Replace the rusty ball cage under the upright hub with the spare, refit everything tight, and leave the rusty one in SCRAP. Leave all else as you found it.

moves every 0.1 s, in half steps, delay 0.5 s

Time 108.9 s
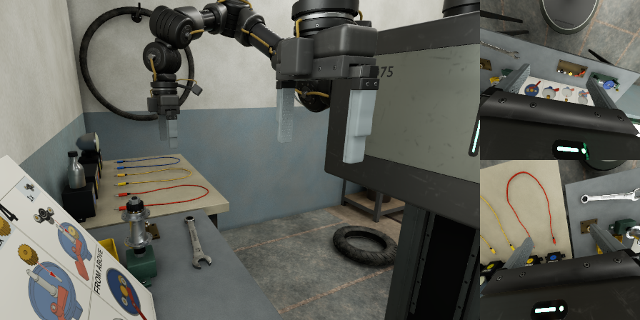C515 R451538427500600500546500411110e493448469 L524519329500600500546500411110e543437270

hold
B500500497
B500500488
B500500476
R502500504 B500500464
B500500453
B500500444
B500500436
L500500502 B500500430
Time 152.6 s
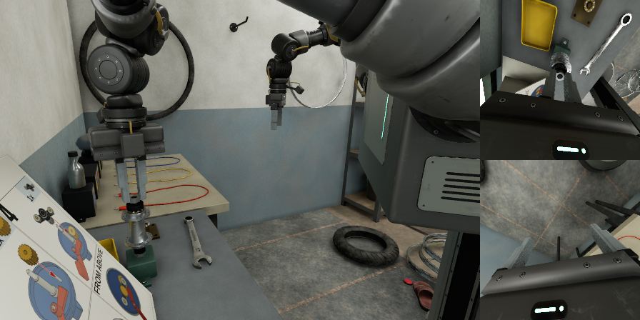C515 R536538509500600500472500404110e595448510 L453549359500600500568500573016e473462303

L500500500500378500500
L500500500500378500500e500500502
L500500500500380500500e502498502
L500500500500378500500
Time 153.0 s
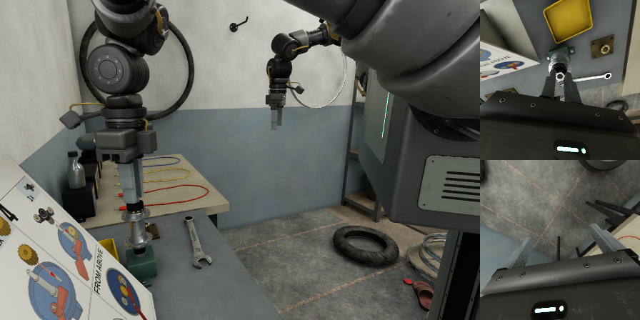C515 R536538509500600500472500404110e595448510 L453549359500600500486500599016e473462303

L500500500500378500500e500498500
L500500500500380500500
L500500500500378500500e502494504
L500500500500376500500e502496502
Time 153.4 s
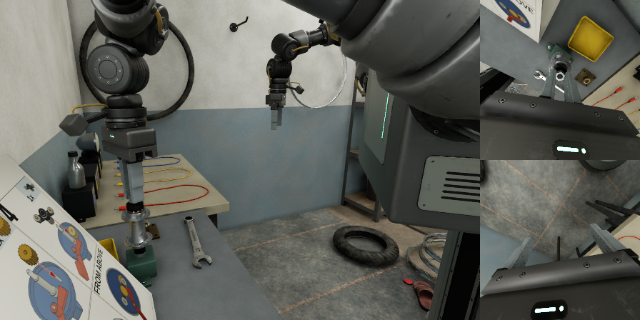C515 R536538509500600500472500404110e595448510 L453549359500600500414500552016e473461303

L500500500500380500500
L500500500500394500500
L500500500500412500500e502496502
L500500500500446500500
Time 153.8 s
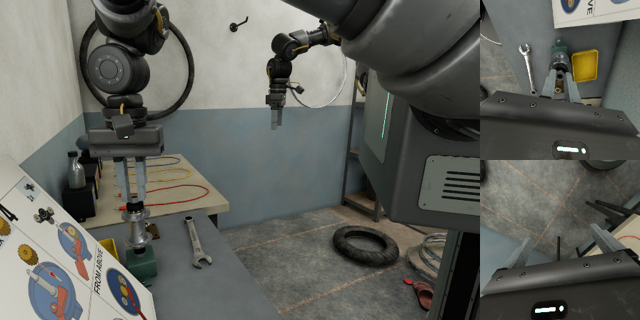C515 R536538509500600500472500404110e595448510 L453549359500600500406500465016e473462303

hold
hold
hold
L500500500500500500510
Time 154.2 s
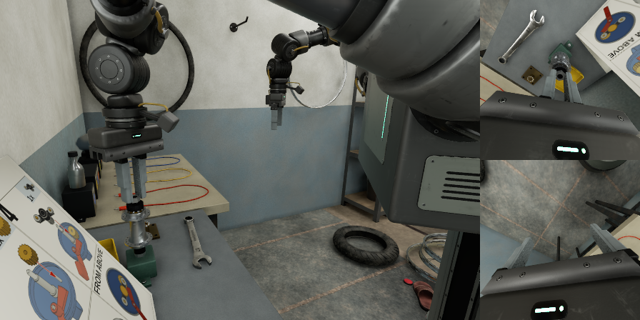C515 R536538509500600500472500404110e595448510 L453549359500600500458500409016e473463303

L500500500500500500507
hold
hold
L500500500500508500500
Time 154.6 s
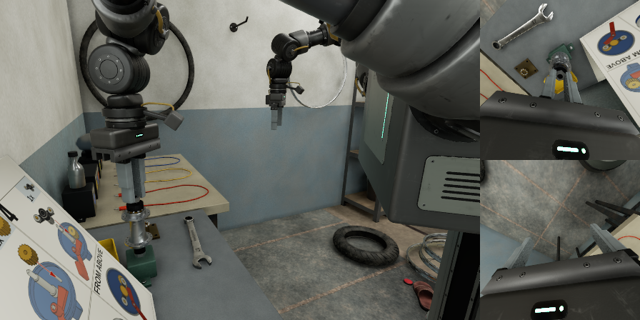C515 R536538509500600500472500404110e595448510 L453549359500600500466500406016e473462303

L500500500500548500500e506486504
L500500500500594500500
L500498500500616500500
L500500500500618500500e510480508
L500500500500620500500
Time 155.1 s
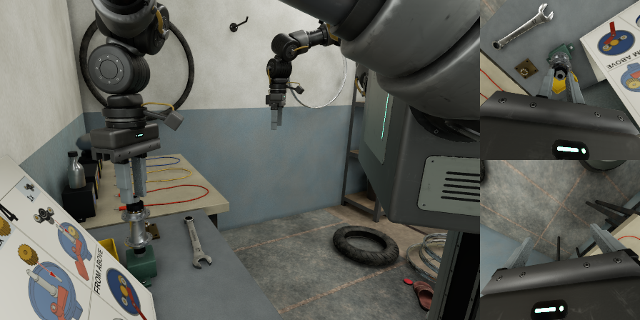C515 R536538509500600500472500404110e595448510 L453549359500600500465500406023e473462303

L500500500500620500500
L500498500500620500500e512478508
L500498500500620500500e506488504
L500500500500620500500
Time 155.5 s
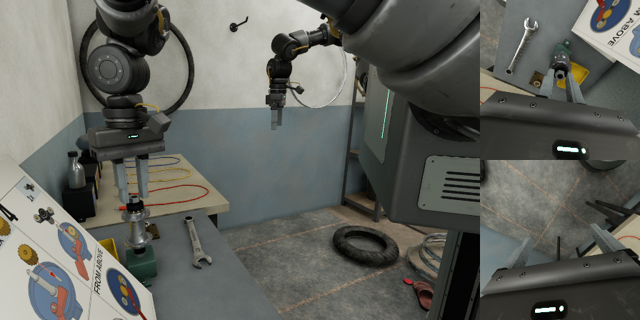C515 R536538509500600500472500404110e595448510 L453549359500600500415500448023e475458305

L500502498500620500500e500500498
L500500498500620500500
L500500500502620500500e502498498
L500498500502620500500e498504496
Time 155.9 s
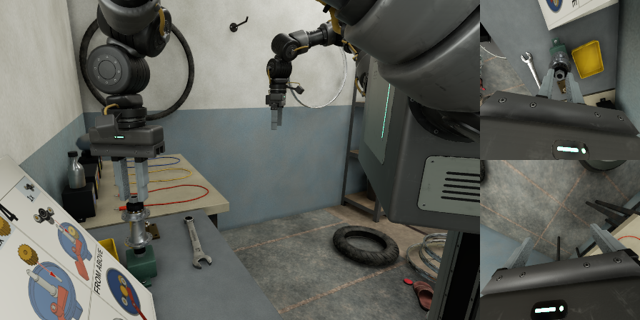C515 R536538509500600500472500404110e595448510 L453549359500600500406500533023e476454306

L500500500500620500500
L500500500500622502500e498504500
L500500500500622500500
L500500500500620500500e498504498
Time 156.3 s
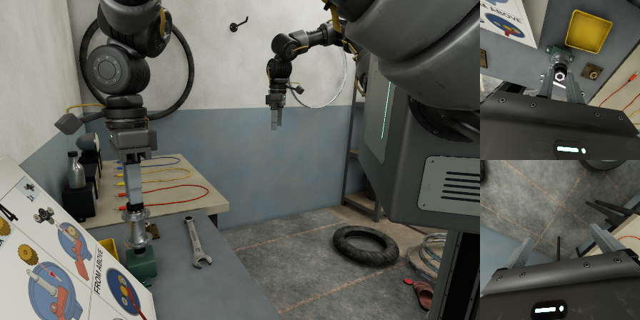C515 R536538509500600500472500404110e595448510 L453549359500600500465500594023e477454307

L500500500500616500500
L502500500500596500500
L500500500500570500490e496506494
L500500500500538500500
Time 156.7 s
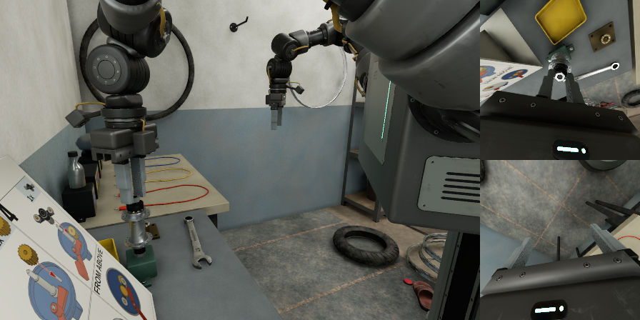C515 R536538509500600500472500404110e595448510 L453549359500600500550500586023e477454306

hold
hold
L500500498500492500500
L500500498500452500500
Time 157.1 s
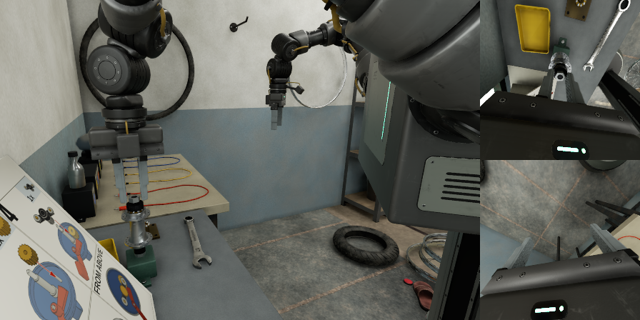C515 R536538509500600500472500404110e595448510 L453549359500600500596500528023e477454307

L500500498500408500500
L500500498500386500500
L500500500500382500500
L500500500500382500500
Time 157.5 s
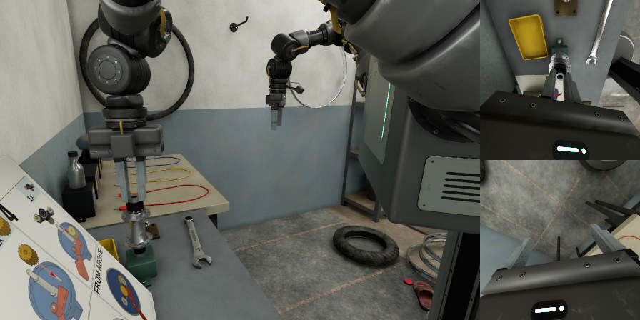C515 R536538509500600500472500404110e595448510 L453549359500600500598500518016e476455306

L500500500500380500500e492516492
L502500500500382500500
L502500500500382500500e500500498
L502500500500382500500
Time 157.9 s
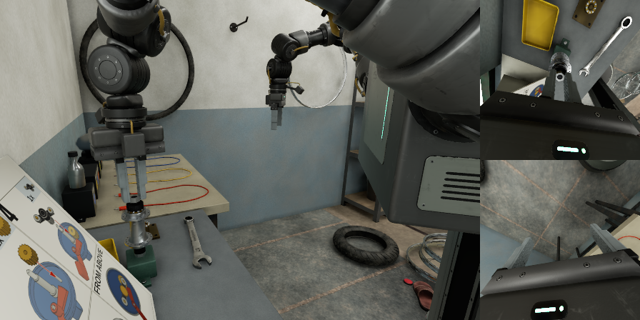C515 R536538509500600500472500404110e595448510 L453549359500600500567500574016e474459304

L502500500500382500500e502496500
L502500500500382500500e502494500
L500500502500382500500
L500500502500380500500e502498500
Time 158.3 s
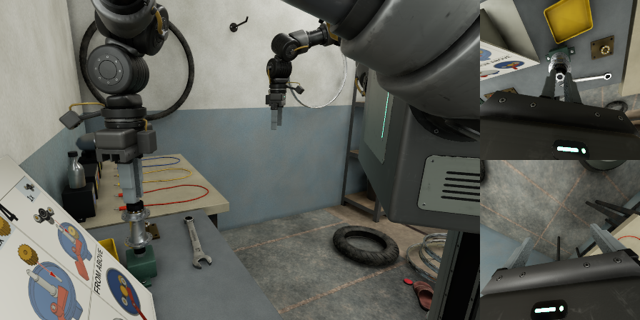C515 R536538509500600500472500404110e595448510 L453549359500600500487500599016e473462303

L500500502500380500500
L500498502500382500500e502494502
L500498502500382500500e502494500
L500498502500382500500
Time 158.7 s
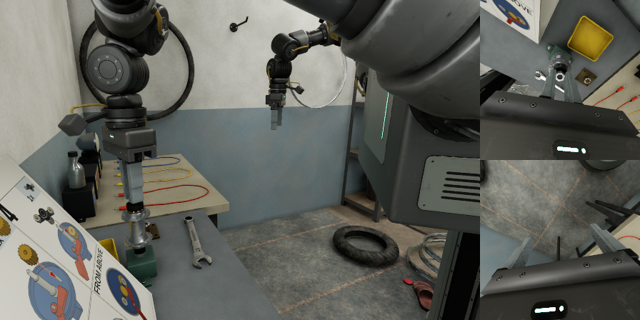C515 R536538509500600500472500404110e595448510 L453549359500600500416500554016e473462303

L500498502500386500500e498504498
L498498502500404500500e504492500
L498498502500432502500
L498496502500462502500
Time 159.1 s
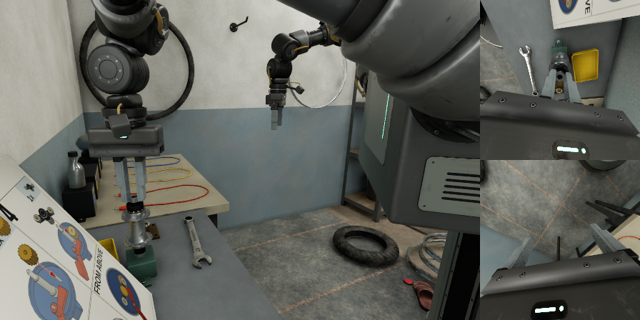C515 R536538509500600500472500404110e595448510 L453549359500600500405500470016e473461304

L498494500
hold
hold
hold
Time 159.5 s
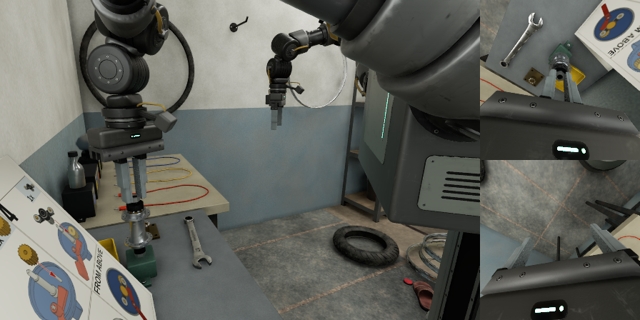C515 R536538509500600500472500404110e595448510 L453549359500600500451500413016e473462304

L500482502500508500500
L502468506500518500500
L507474520500536500500
L512494537500554500500
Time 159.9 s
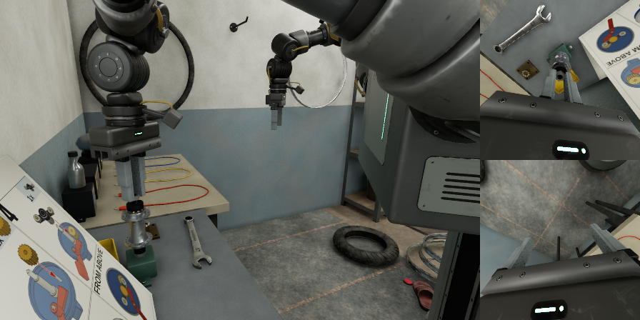C515 R536538509500600500472500404110e595448510 L453548359500600500461500408016e473461303

L514516551500576500500e504492548
L514534555500592500500e504498556
L514542553500602500500
L514546547500604500500
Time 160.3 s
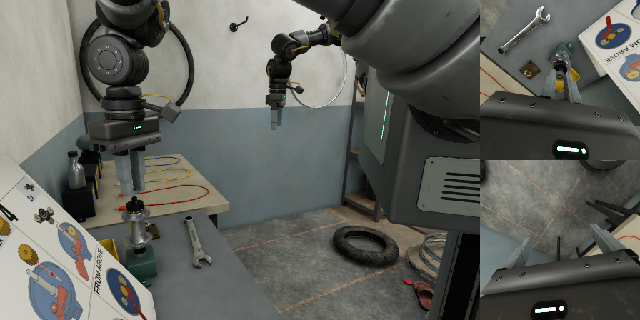C515 R536538509500600500472500404110e595448510 L453544360500600500452500412016e474458305

L514550541502606500500
L512552539502608500500e502514548
L511552534500606500500e506512550
L511554532500606502500e506516548
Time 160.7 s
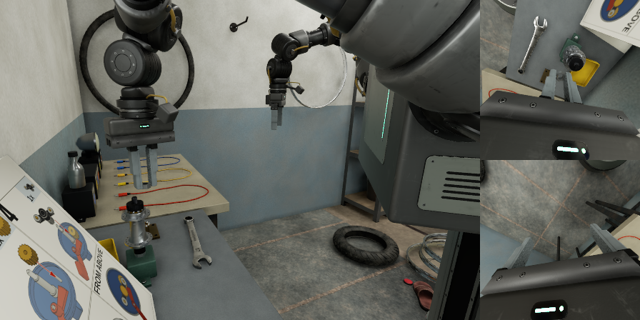C515 R536538509500600500472500404110e595448510 L456549370500600500412500453016e475458316

L509558530502606500500e496534538
L507560526502606500500e489550530
L507566520500602500500e489554528
L505568518500598502500e491556526
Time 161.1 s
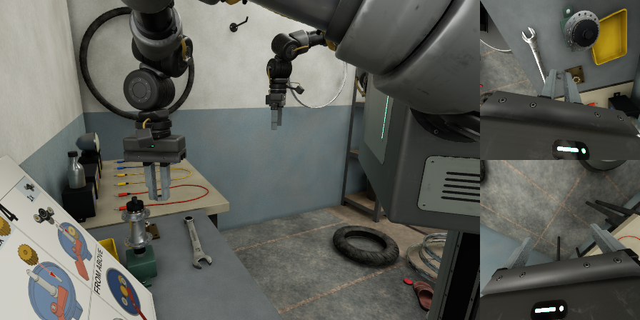C515 R536538509500600500472500404110e595448510 L459559379500600500404500529016e476462327

L503560514502582502500e491552518
L504552506502564500500e490550508
L500536500500536500500e492536502
L500524498
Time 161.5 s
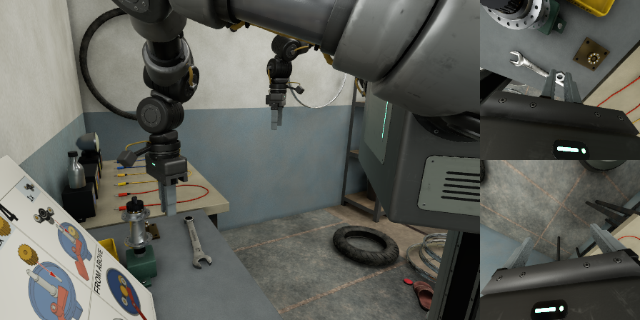C515 R536538509500600500472500404110e595448510 L461572386500600500452500588016e474471334

hold
hold
L500504502
hold
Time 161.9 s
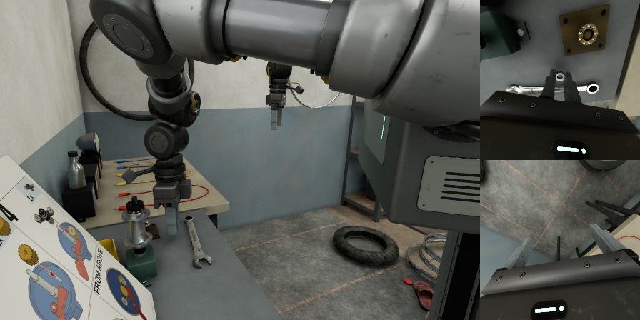C515 R536538509500600500472500404110e595448510 L462584388500600500505500600016e473481337

hold
hold
L500500500
hold
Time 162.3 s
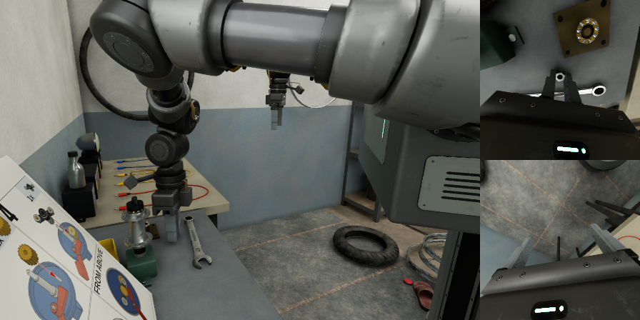C515 R536538509500600500472500404110e595448510 L462586388500600500507500600016e472482337

hold
hold
L500500500500500500514
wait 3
L500494498500504500500
